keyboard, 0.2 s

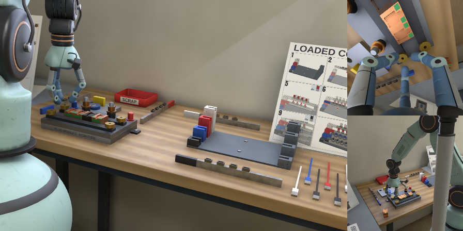R -289 309 1044, 0 100 0, -99 0 -14, 28, tips 0 -23 146, 19 11 146, -19 11 147. Base. Camera 381, 2 31 95, 100 -7 0

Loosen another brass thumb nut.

> a2 s6 e24
